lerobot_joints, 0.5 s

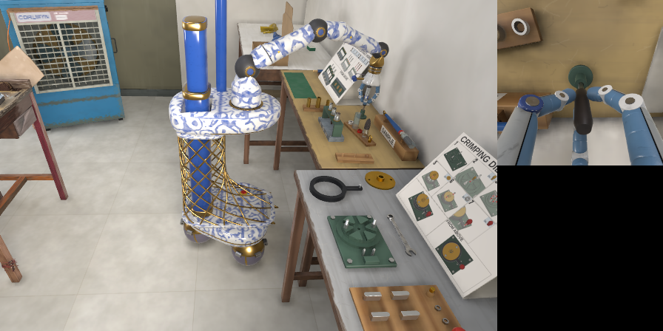R joints -11 57 -7 55 7 70 -57, 665 90 891, -2 1 -100, 47 88 0, 17, tips 0 -15 146, 17 9 146, -13 7 145. Torso joints 514. Base. Camera -8 -1471 1572, 5 82 -57, 100 -4 4
{"j1.pos": -11.3, "j2.pos": 57.0, "j3.pos": -6.9, "j4.pos": 54.7, "j5.pos": 7.0, "j6.pos": 69.7, "j7.pos": -56.7, "grip.pos": 12, "thumb_x.pos": 0.0, "thumb_y.pos": -15.2, "thumb_z.pos": 146.2, "index_x.pos": 16.8, "index_y.pos": 9.3, "index_z.pos": 145.8, "middle_x.pos": -13.3, "middle_y.pos": 7.2, "middle_z.pos": 144.9, "t1.pos": 513.7, "forward.pos": 0.0, "left.pos": 0.0, "turn_left.pos": 0.0}

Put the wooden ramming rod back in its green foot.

{"j1.pos": -11.2, "j2.pos": 54.0, "j3.pos": -6.8, "j4.pos": 52.5, "j5.pos": 6.5, "j6.pos": 74.9, "j7.pos": -56.3, "grip.pos": 31, "thumb_x.pos": 0.0, "thumb_y.pos": -29.8, "thumb_z.pos": 146.7, "index_x.pos": 27.0, "index_y.pos": 15.5, "index_z.pos": 146.3, "middle_x.pos": -25.6, "middle_y.pos": 15.2, "middle_z.pos": 146.4, "t1.pos": 513.7, "forward.pos": 0.1, "left.pos": 0.2, "turn_left.pos": 0.0}
